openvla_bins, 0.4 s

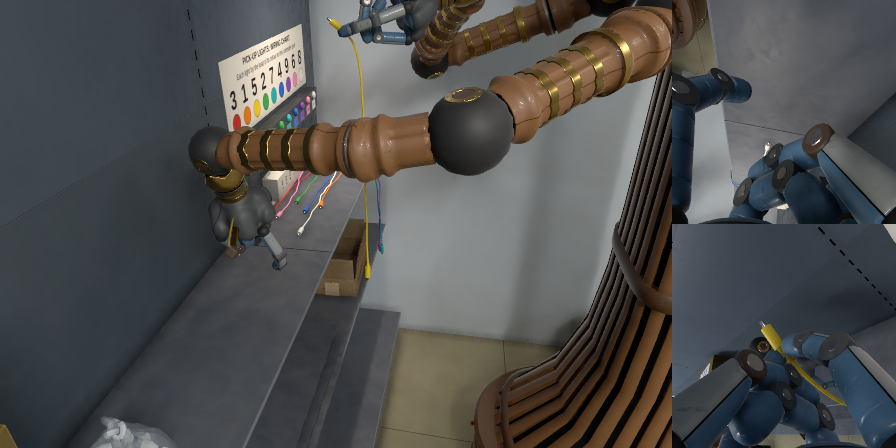R 21 -375 963, -93 36 0, 34 86 37, 0, tips 0 28 137, 10 1 178, 0 -23 93, -11 1 178. L -160 53 1041, 14 62 77, -68 63 -37, 0, tips 0 -28 136, 54 0 179, 0 22 87, -55 0 179. Base. Camera 1641, -5 -88 -48

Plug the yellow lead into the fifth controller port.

135 163 191 133 140 106 0 128 128 128 128 128 128 128 128 128 128 128 128 128 128 128 128 128 128 0 128 128 128 128 128 128 128 128 128 128 128 128 128 128 128
